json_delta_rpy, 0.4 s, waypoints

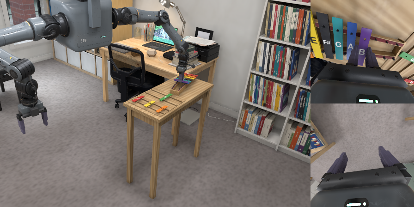R 333 -507 1055, 0 0 -100, 0 100 0, 94. L 166 759 877, 0 0 -100, 37 -93 1, 24. Base. Camera 1458 -890 1808, -60 63 -49, 70 71 6

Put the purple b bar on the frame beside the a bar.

{"right": {"position": {"x": 0.3, "y": 0.2, "z": 0.1}}, "left": {"position": {"x": 0.1, "y": 0.9, "z": -5.3}, "rotation": {"roll": 0.1, "pitch": 0.1, "yaw": 0.0}, "grip": 0.15}, "base": {"forward": -0.1, "left": 0.0, "turn_left": 0.0}}
